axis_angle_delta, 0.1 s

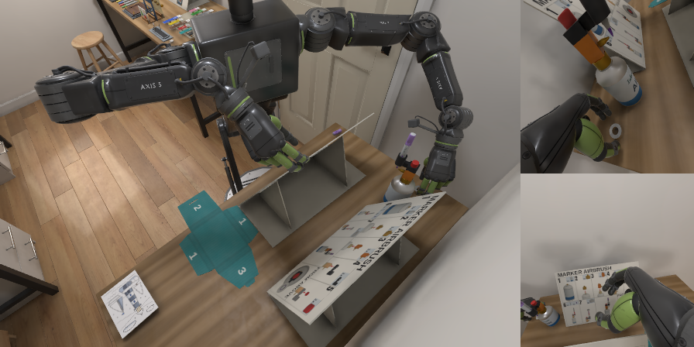R 460 -14 382, 5 63 -77, 100 -8 0, 40, tips 15 19 124, 24 74 125, 6 74 125, -10 40 66, -21 39 60. L 472 417 42, 0 -1 -100, -79 61 0, 48, tips 15 -15 124, 24 -79 125, 6 -78 126, -10 -40 66, -21 -39 59. Base. Camera 814 -165 825, -59 11 -80, 30 95 -9

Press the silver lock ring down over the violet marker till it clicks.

right position: 0.0 0.0 0.0; rotation: 0.91 0.38 -0.15 0.1; gripper: 4.0; thumb: 0.0 0.0 0.0; index: 0.0 0.0 0.0; middle: 0.0 0.0 0.0; little: 0.0 0.1 -0.1
left position: 0.0 0.1 -1.5; gripper: 4.6; thumb: 0.0 -0.3 0.0; index: 0.0 0.2 0.0; middle: 0.0 0.3 0.0; ring: 0.0 0.0 0.0; little: 0.1 0.0 0.0
